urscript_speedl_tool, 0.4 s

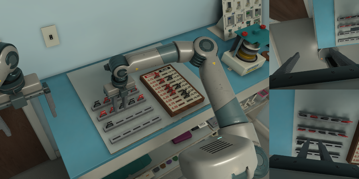R -29 820 627, 0 100 1, 86 -1 51, 36. L -293 590 384, 0 100 0, 85 0 52, 128. Base. Camera 917, 4 74 67, 100 -5 0

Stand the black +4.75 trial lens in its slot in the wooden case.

speedl(in_tool([-0.049, -0.118, 0.011, 0.00, 0.00, 0.00]), a=5) # right
rq_move(184) # right
speedl(in_tool([0.000, -0.001, 0.000, 0.00, 0.00, 0.00]), a=5) # left
rq_move(0) # left
set_base([0.000, 0.000, 0.000])
